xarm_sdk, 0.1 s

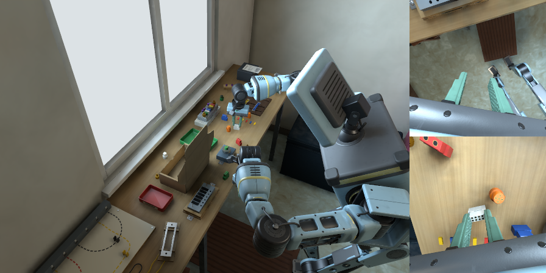R 512 -490 819, 0 -1 -100, 99 -11 0, 25. L 454 66 927, -1 1 -100, -75 -66 0, 40. Base. Camera 505 869 1941, 10 -74 -67, -99 -13 -1
right.set_servo_cartesian([512.5, -489.8, 819.0, -179.9, 0.3, 83.8])
right.set_gripper_position(192)
left.set_servo_cartesian([453.7, 65.7, 926.5, 180.0, 0.5, -48.7])
left.set_gripper_position(311)
base.move(0.0, 0.0, 0.0)

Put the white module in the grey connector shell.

right.set_servo_cartesian([513.6, -487.9, 847.0, -179.9, 0.3, 83.3])
right.set_gripper_position(0)
